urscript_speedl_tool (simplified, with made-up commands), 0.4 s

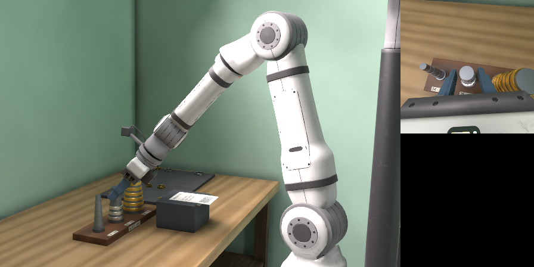R -212 372 1235, -64 76 10, 15 0 99, 41. Base. Camera 465, 0 17 99, 100 -2 0

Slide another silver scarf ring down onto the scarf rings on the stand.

speedl(in_tool([0.060, 0.102, -0.132, 0.00, 0.00, 0.00]), a=5)
rq_move(159)
set_base([0.000, 0.000, 0.000])
